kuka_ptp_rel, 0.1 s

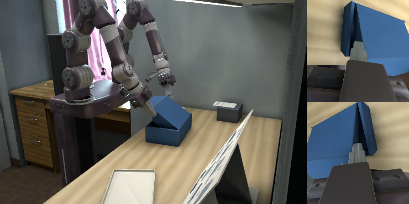R joints 4 5 22 132 94 23 -90, 388 -125 138, 38 37 -85, 0 -92 -40, 0. L joints -2 2 25 134 106 21 -93, 380 101 137, 40 -35 -85, 4 -92 40, 0. Torso joints 681. Base. Camera 870 -1135 535, -41 86 -30, 91 42 -2

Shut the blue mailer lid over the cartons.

L: GRIP(1.0)
